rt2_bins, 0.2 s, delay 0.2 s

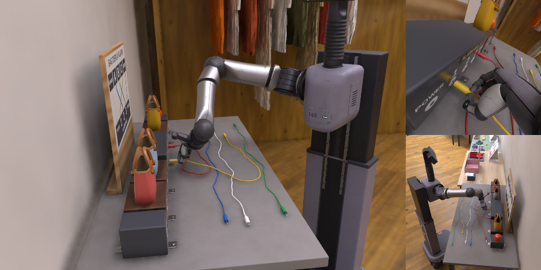R 461 -370 31, 34 -27 -90, -63 -77 -1, 0, tips 15 31 90, 16 44 92, 5 37 57, -8 34 51. Base. Camera 1209 509 562, -66 -66 -35, -70 72 -4

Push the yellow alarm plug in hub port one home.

0 131 126 129 128 128 128 255 128 128 128 128 128 128 128 128 127 128 128 127 128 128 128
